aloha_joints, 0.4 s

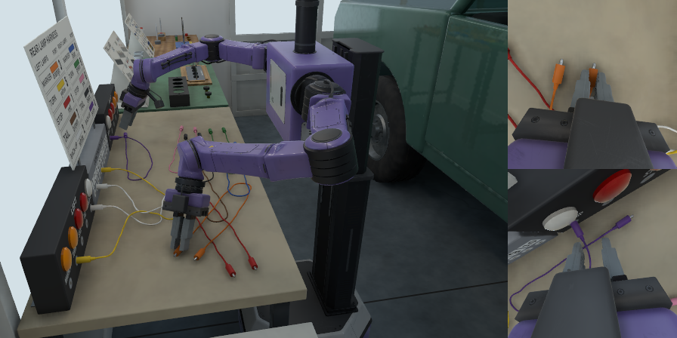R joints 92 50 85 98 -86 -90 97, 612 -240 80, 43 -11 -90, -31 -95 -3, 30. L joints 94 80 71 125 -93 -106 144, 449 406 19, 24 44 -86, 87 -49 0, 13. Torso joints 714. Base. Camera 423 1214 626, -16 -87 -46, -98 18 0
[1.648, 1.393, 1.239, 2.177, -1.628, -1.846, 2.507, 0.13, 1.613, 0.864, 1.486, 1.714, -1.503, -1.575, 1.701, 0.32, 0.714, 0.000, 0.000, 0.000]

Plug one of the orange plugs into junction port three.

[1.653, 1.389, 1.242, 2.176, -1.615, -1.856, 2.511, 0.00, 1.634, 0.869, 1.432, 1.753, -1.536, -1.712, 2.137, 0.32, 0.714, 0.000, 0.000, 0.000]
